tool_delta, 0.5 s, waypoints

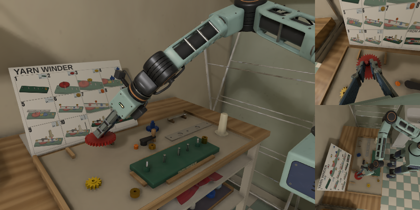R -156 311 616, -60 75 26, 40 1 91, 19. Base. Camera 416, 2 34 94, 100 -4 0

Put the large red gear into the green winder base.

R390517399455497551492 B500500500
